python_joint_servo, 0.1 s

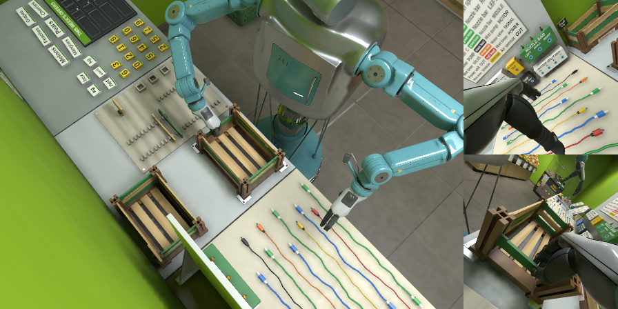R joints 44 50 -62 108 80 -54 -36, 389 -145 82, 1 3 -100, 18 98 3, 1, tips 16 38 124, 24 54 125, 7 54 125. L joints 34 92 -40 127 60 -53 47, 407 389 220, 0 0 -100, -100 0 0, 96, tips 15 12 123, 21 -106 124, 4 -106 125. Torso joints 411. Base. Camera 868 335 1476, -30 -24 -92, -64 77 0
right.servo_j([0.769, 0.877, -1.079, 1.890, 1.394, -0.948, -0.635])
right.gripper.move(0.001)
right.move_thumb(0.016, 0.038, 0.124)
right.move_index(0.024, 0.054, 0.125)
right.move_middle(0.007, 0.054, 0.125)
left.servo_j([0.592, 1.608, -0.697, 2.216, 1.040, -0.929, 0.814])
left.gripper.move(0.096)
left.move_thumb(0.015, 0.012, 0.123)
left.move_index(0.021, -0.106, 0.124)
left.move_middle(0.004, -0.106, 0.125)
torso.move(0.411)
base.move(0.000, 0.000, 0.000)

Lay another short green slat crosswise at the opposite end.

right.servo_j([0.727, 0.850, -1.097, 1.828, 1.373, -0.898, -0.691])
right.gripper.move(0.000)
right.move_thumb(0.017, 0.052, 0.119)
right.move_index(0.022, 0.045, 0.122)
right.move_middle(0.006, 0.048, 0.122)
